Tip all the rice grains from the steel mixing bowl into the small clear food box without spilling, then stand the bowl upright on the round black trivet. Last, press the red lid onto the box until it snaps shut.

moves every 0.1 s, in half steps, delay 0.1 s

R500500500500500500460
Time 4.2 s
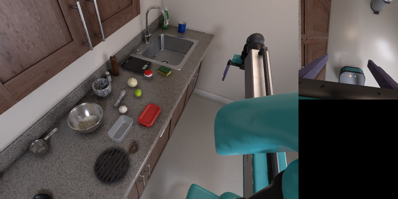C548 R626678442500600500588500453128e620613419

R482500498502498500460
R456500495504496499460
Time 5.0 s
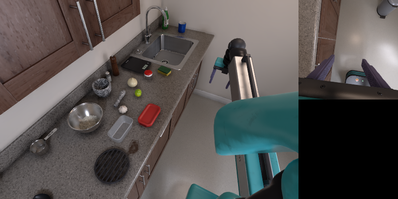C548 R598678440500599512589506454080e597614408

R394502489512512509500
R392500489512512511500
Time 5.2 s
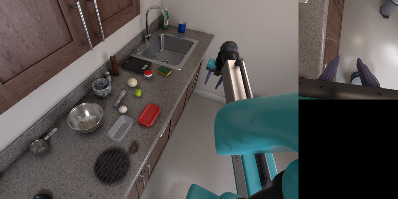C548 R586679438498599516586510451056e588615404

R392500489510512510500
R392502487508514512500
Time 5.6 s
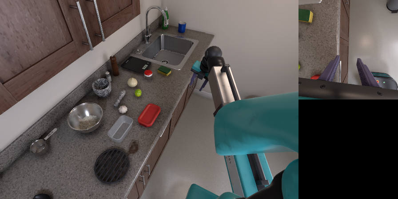C548 R563679436493597524580520443056e571617396

R392502487504516517500
R392502487502518517500
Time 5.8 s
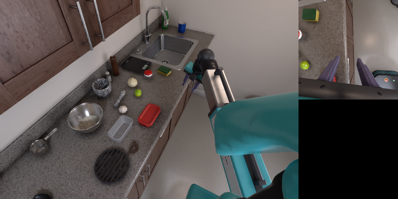C548 R551679434489596527575526439056e563618392

R390502487500518518500
R390502487500518518500
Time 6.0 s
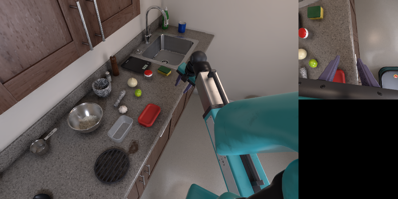C548 R539679433485595529568531434056e556618390

R390502487498520520500
R391504485496520520500
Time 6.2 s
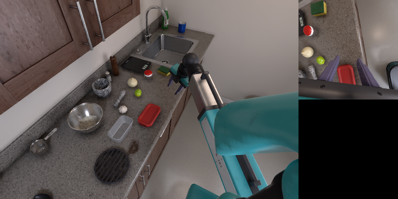C548 R527680432481594530561535429056e548619388

R391504485494520519500
R393504485494520519500
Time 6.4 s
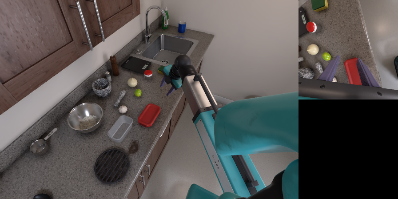C548 R515680430476593530553538424056e540620386

R393502485491522521500
R391502485489522520500
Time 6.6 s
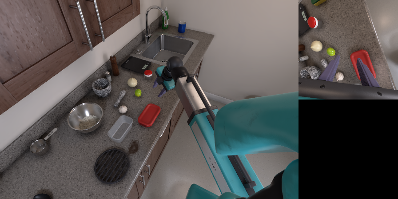C548 R504680428472592529544539419056e533621385

R391502485488522520500
R391504485488522520500
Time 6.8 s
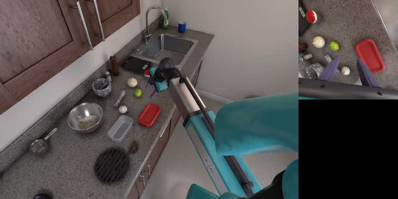C548 R492681427468591528534538414056e525622385

R393506483486522519500
R393506483484522519500
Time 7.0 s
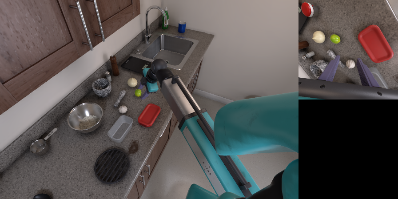C548 R480681425464590526524536410056e517623384

R393504485482524517500
R393504485480524516500
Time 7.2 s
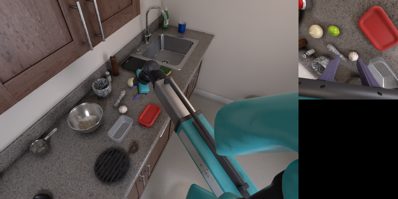C548 R468682423461589524513531406056e509624385

R391506483480524516500
R393508483478526516500
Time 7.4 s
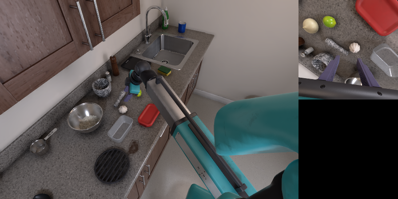C548 R456682422458588521503524403056e501625386

R393508483476526515500
R393510485477524513500
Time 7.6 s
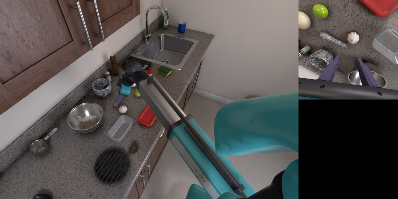C548 R445683420455587518492516402056e492626386

R395512485477524511500
R399514484477524509500
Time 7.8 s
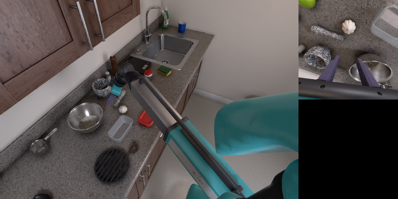C548 R433685418453587514482507402056e483627388

R417516488480520508500
R440520493485512505500
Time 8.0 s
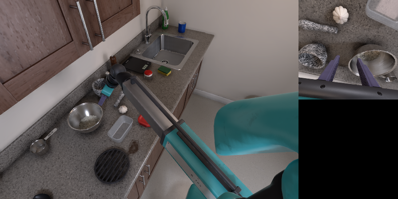C548 R422686417451586511474498404056e474628389

R466514497489506502500
R486506497
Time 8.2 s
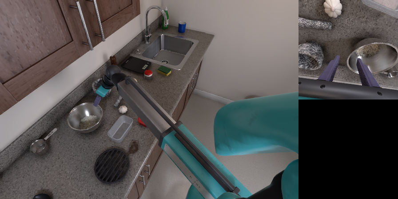C548 R417689416450586509470493405056e468630390

hold
hold
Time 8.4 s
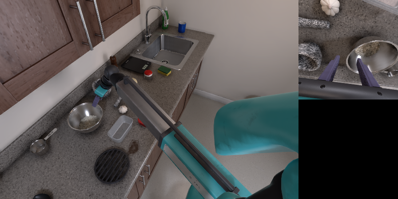C548 R416689416450586508470491405056e466631391

hold
hold
R491518502
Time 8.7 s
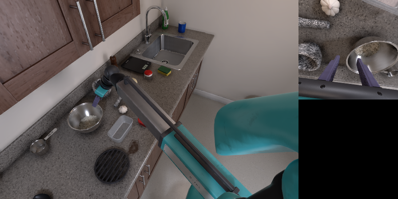C548 R416689416450586508470491405056e466631391

R482536506
R476548507
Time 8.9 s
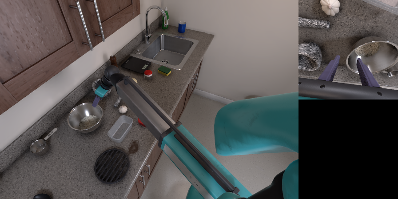C548 R415690416450586508470491405056e466632391

R474550507
R476542505
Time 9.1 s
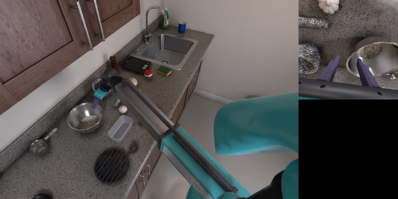C548 R413696417450586508470491405056e463637392

R483532502
R491516502
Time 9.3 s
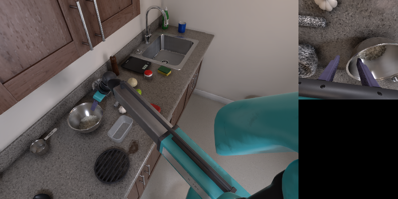C548 R410700417450586508470491405056e461641393

hold
R500500500
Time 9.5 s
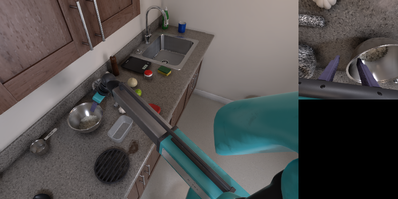C548 R409702418450586508470491405056e460643393

hold
R500500500500500500460
R500500500500500500460
R500500500500500500460
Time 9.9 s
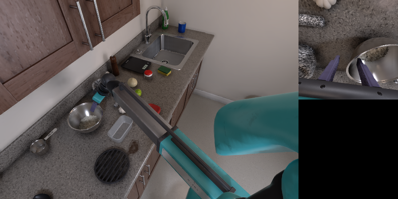C548 R409703418450586508470492405056e460643393

hold
R500500500500500500460
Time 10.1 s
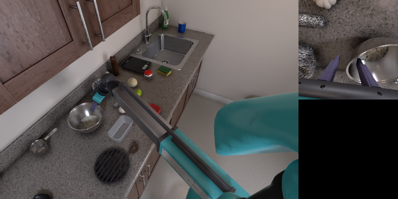C548 R409703418450586508470492405044e460643393

R502500500500500500478
R502500500
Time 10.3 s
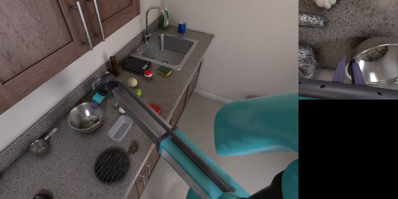C548 R409703418450586508470492405016e460643393

hold
hold
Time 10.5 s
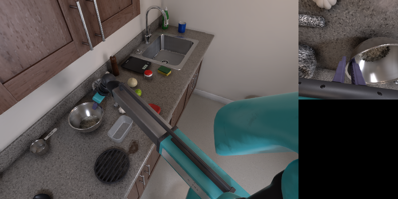C548 R409703418450586508470492405015e460643393

hold
hold
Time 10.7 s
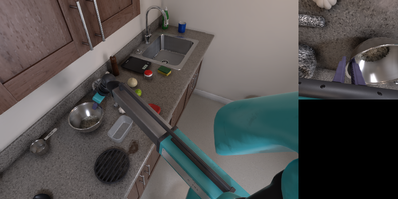C548 R409703418451587509470492405015e460643393

hold
R500496500
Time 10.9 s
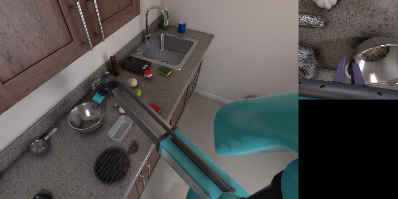C548 R409703418451587509470492405015e460643392

R500494500
hold
R500496498
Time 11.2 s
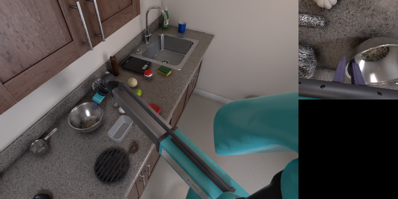C548 R409703418451587509470493405015e460643392

hold
R500494498
R498478500499494504500
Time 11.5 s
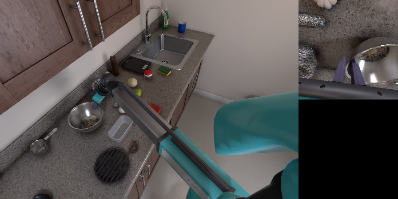C548 R409703418451587509470493405015e460643392

R491460502500484508500
R489454504501476513500
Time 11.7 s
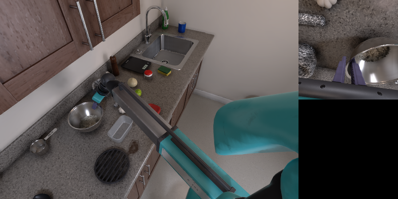C548 R408701418450586508471493404015e460642393

R485460503503470515500
R484468501505468515500
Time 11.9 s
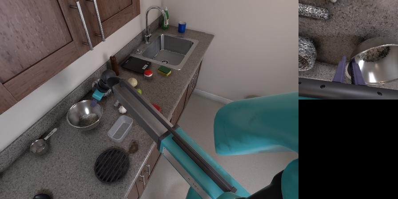C548 R407696418446584505480493402015e461639395

R482474498507468516500
R482476496507468516500
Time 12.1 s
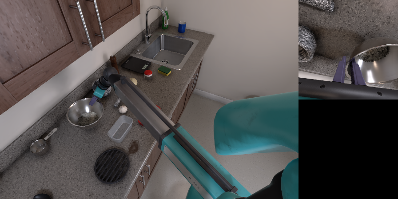C548 R405693418441581500493494400015e462638399

R484476497507468516500
R485476495507468514500
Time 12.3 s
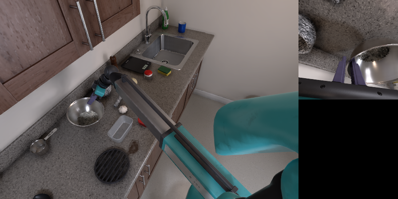C548 R403690418437578495506498400015e462638402

R485476493510468512500
R486476489510468512500
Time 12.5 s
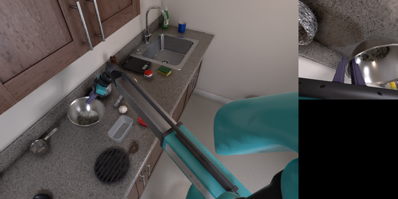C548 R402688417434575490518502402015e463637405

R486476487509468514500
R488476487509468514500
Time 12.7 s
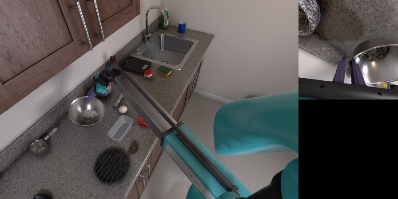C548 R400686416433572485530508405015e462637407

R489476485512468513500
R492476482514470511500
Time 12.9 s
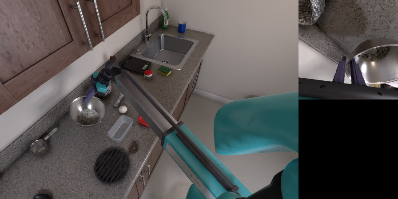C548 R398683415431570479541514410015e462636409

R494476482514470511500
R494476478514470511500
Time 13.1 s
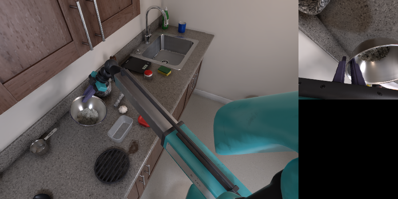C548 R397681413431568476550521416015e461635410

R496476479516470510500
R497476477516470510500
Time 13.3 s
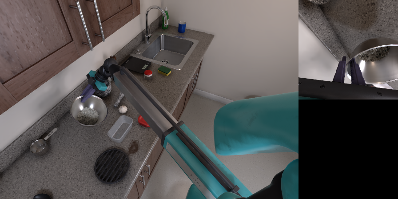C548 R397679411431567472559528424015e460634411

R499478475516470510500
R502480474517470508500
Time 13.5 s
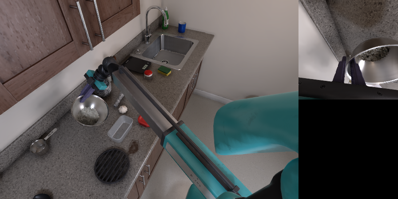C548 R396676409432567469566536434015e459632411

R504480474519472508500
R506480473519472508500
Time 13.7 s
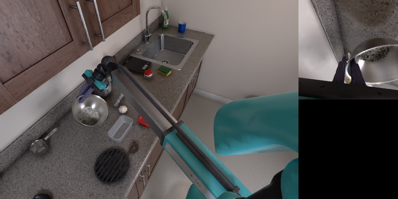C548 R396675406434567466571542444015e458630410

R508482471521472509500
R510484472521472509500
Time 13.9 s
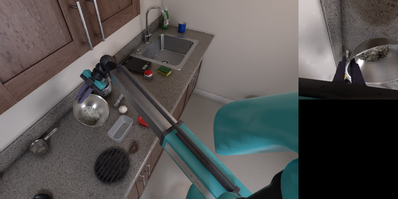C548 R397673403435567464575549456015e457628408

R513484470521474507500
R515486468523474507500
